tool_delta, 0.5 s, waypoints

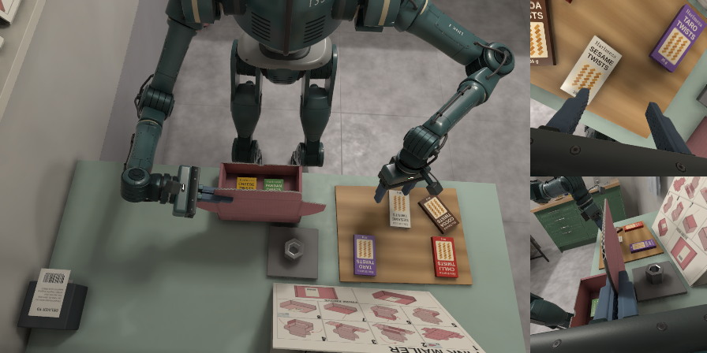R -85 842 292, 95 31 -3, -4 4 -100, 2. L 343 953 340, -4 97 -24, -95 -11 -29, 74. Base. Camera 1063, 0 93 38, 100 0 0

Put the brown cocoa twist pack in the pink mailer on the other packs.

R500500500500500500498 L557371503505495473500 B500500500
